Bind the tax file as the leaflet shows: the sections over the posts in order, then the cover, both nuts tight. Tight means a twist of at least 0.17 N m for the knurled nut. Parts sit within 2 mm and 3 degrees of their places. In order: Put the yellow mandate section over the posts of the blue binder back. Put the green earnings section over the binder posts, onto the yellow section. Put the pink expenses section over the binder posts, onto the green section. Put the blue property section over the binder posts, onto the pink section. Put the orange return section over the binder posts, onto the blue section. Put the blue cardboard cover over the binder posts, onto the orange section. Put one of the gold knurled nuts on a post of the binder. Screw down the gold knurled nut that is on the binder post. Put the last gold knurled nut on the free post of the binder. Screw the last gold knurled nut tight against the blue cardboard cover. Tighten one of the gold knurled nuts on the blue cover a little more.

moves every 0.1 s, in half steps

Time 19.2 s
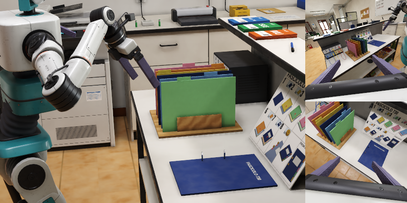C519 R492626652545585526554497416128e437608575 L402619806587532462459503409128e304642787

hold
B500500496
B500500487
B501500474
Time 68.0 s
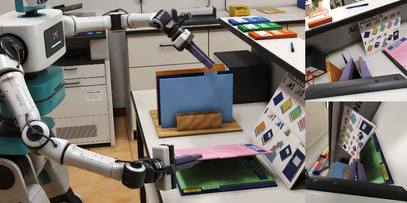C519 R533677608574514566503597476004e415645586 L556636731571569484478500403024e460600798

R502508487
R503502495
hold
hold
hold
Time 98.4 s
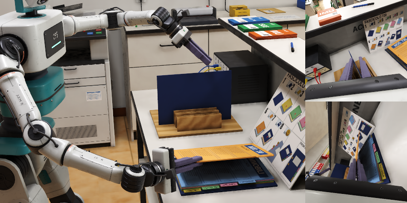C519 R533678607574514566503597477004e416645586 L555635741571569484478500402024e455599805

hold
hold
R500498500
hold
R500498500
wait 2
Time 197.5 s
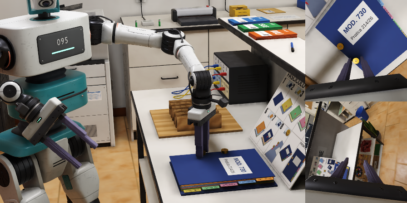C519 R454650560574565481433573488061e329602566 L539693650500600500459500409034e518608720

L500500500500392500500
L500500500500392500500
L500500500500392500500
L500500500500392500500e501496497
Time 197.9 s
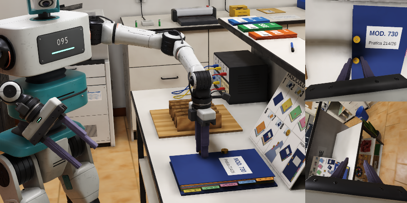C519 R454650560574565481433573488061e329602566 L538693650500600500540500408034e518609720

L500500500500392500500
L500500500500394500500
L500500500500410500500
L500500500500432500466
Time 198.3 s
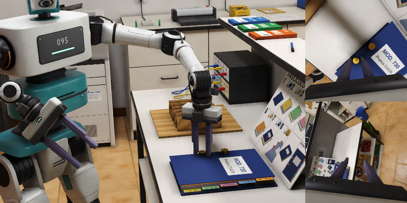C519 R454650560574565481433573488061e329602566 L539693650500600500591500458034e518609721

L500500500500464500500
L500500500500496500500
L500500500500528500500
L500500500500554500500
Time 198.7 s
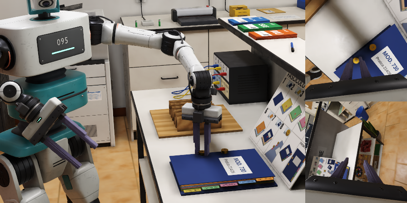C519 R454650560574565481433573488061e329602566 L538693650500600500589500454022e518609721

L500500500500580500500
L500500500500598500500
L500500500500606500500
L502500499500606500500
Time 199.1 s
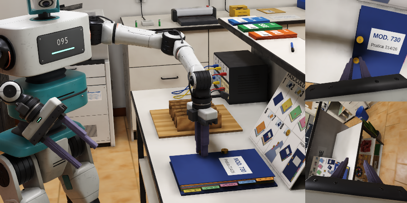C519 R454650560574565481433573488061e329602566 L538693650500600500534500406022e518609721

L502500499500606500500
L502500499500606500500
L501500497500606500500
L501500497499606498500e501490497
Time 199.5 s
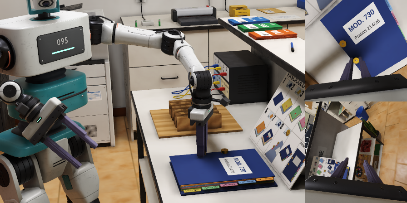C519 R454650560574565481433573488061e329602566 L538693650499600500455500411022e518609720

L501500497499606498500
L501500497500608500500
L501500497500608500500
L501500497498606501500
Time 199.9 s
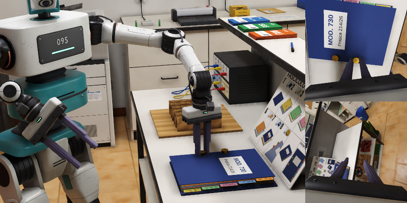C519 R454650560574565481433573488061e329602566 L539693650500600501404500472022e518607720

L501500496498606501500
L499500496498606501500
L499500496498606501500
L499500496498606501500
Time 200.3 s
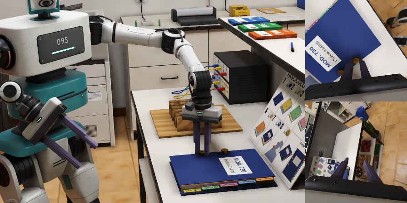C519 R454650560574565481433573488061e329602566 L539693650500600500414500551022e518607720

L499500496498606501500
L499500496500608500500
L499500496500608500500
L497500497500606500500
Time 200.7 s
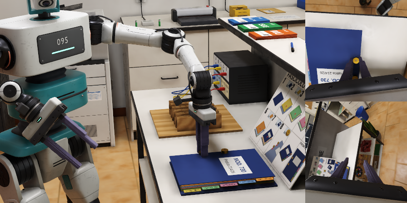C519 R454650560574565481433573488061e329602566 L539693650500600500478500598022e518607720

L497500499501606502500
L497500499501608502500e500492500
L497500499500608500500
L497500499500604500500
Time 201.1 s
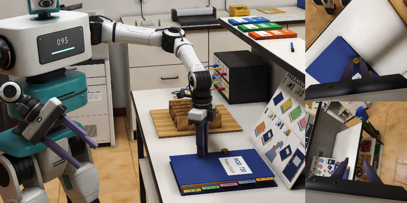C519 R454650560574565481433573488061e329602566 L539693650500600500555500583022e518606720

L497500499500588500500
L497500499500568500500
L498500501500548500500
L498500501500532500500
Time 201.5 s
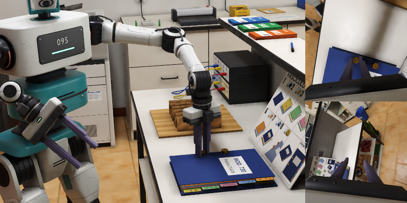C519 R454650560574565481433573488061e329602566 L539693650500600500586500552022e518606720

L498500501501520502500
L498500501501512502500
L500500500500508500500
hold
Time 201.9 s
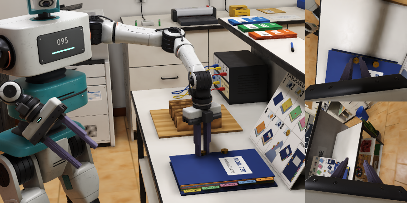C519 R454650560574565481433573488061e329602566 L539693650500600500589500546022e518606720

hold
L500500500500504500523
hold
hold
hold
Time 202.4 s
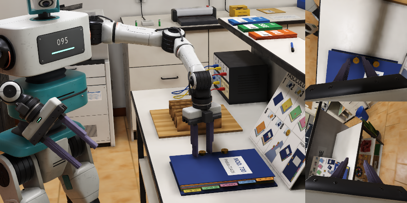C519 R454650560574565481433573488061e329602566 L539693650500600500589500545045e518606720

L500500500
hold
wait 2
L500496500
L500488500
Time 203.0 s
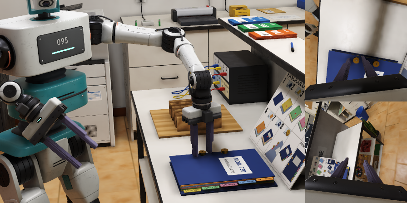C519 R454650560574565481433573488061e329602566 L539693650500600500590500544045e518606720

L500476500500498500500
L502466499500496500500
L506462500500492500500
L511466503500484500500
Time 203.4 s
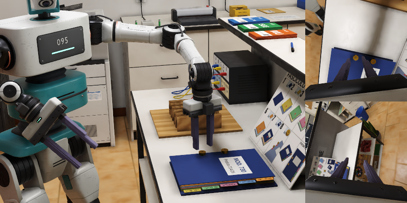C519 R454650560574565481433573488061e329602566 L539685650500600500587500549045e519603721

L516478503500476500500
L520490502500470500500
L522498503501464502500
L522500503501462502500
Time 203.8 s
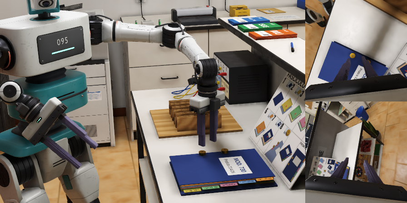C519 R454650560574565481433573488061e329602566 L544683651499600500573501569045e519602720

L524500503500462500500
L524500503499464498500
L524500503499464498500
L524500503500462500500
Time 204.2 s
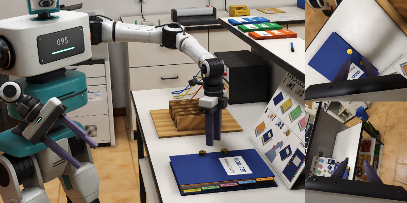C519 R454650560574565481433573488061e329602566 L549683651500600500550500587045e519602719

L524500503500462500500
L524502503502462499500
L524500503500462500500
L522500503500464500500
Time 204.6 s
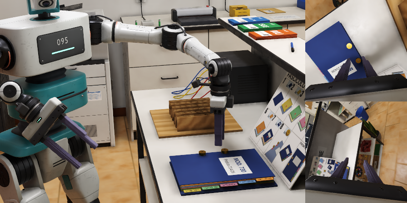C519 R454650560574565481433573488061e329602566 L555683652500600500522500597045e518603717

L522502503500466500500
L520508502500470500500
L513516502499478498500
L508524499499488498500
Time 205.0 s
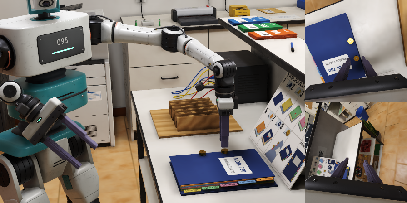C519 R454650560574565481433573488061e329602566 L558686653500600500503500600045e518604715

L504528501500494500500
L502530499
L500528500
L500522500
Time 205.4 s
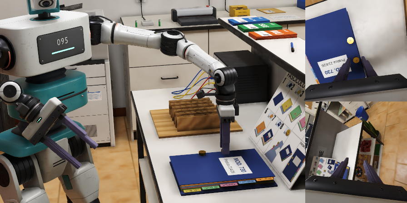C519 R454650560574565481433573488061e329602566 L558692653499600500501500600045e517607713

L500512500
L500506500
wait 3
L500500500500500500460
L500500500500500500460
L500500500500500500460
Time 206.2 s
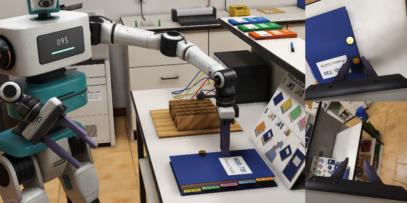C519 R454650560574565481433573488061e329602566 L558693653500600500501500600045e517608713

hold
hold
L500500500500500500471
hold
hold
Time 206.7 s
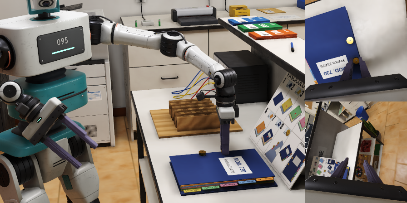C519 R454650560574565481433573488061e329602566 L558693653500600500501500600022e517608713

L499500498500512500500
L499500498500532500500
L499500498500554500500
L500500500500572500500
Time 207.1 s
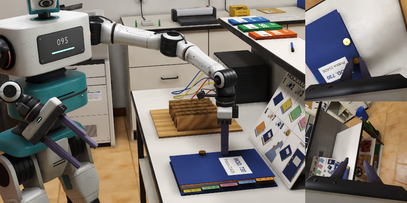C519 R454650560574565481433573488061e329602566 L558693653500600500523500597022e517608713

L500500500500574500500
L500500500500562500500
L499500498500546500500
L499500498500530500500
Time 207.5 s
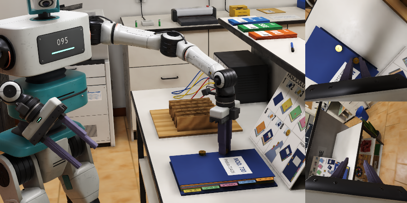C519 R454650560574565481433573488061e329602566 L558693653500600500563500577022e517608712

L499500498500520500500
L500500500500514500500
hold
hold
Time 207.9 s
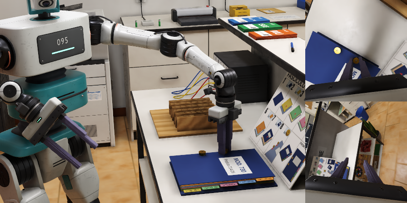C519 R454650560574565481433573488061e329602566 L558693653500600500570500571022e517608712

L499500498500504500523
hold
hold
hold
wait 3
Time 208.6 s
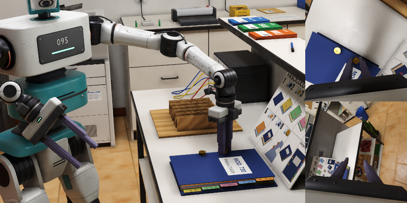C519 R454650560574565481433573488061e329602566 L558693652500600500571500571035e517608712

hold
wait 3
L501500502
hold
L500492500
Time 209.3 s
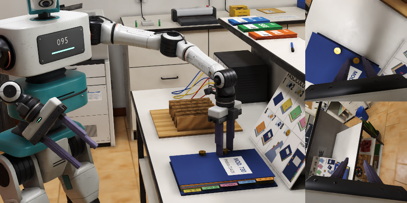C519 R454650560574565481433573488061e329602566 L558693652500600500571500570045e517608712

L500482500e503484503
L497468499497498499500
L492456494497496497500
L479446488494494494500
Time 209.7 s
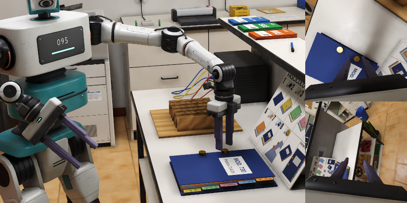C519 R454650560574565481433573488061e329602566 L558687652501600499570500571045e518604715

L467440482488490489500
L451440474482486485500
L441442467479482482500
L436442464477480480500
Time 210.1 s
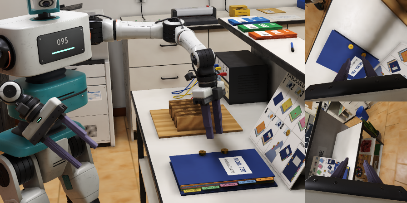C519 R454650560574565481433573488061e329602566 L548673646514598487562501578045e519597727

L436442464477480480500
L436442464477480480500
L434442465477478480500
L434440465477478480500
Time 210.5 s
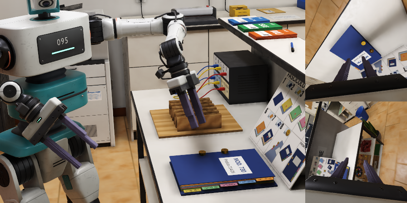C519 R454650560574565481433573488061e329602566 L533660638533591474550507586045e519593730

L436440464477480480500
L436440466477480480500
L437440468477480480500
L439440469479480480500
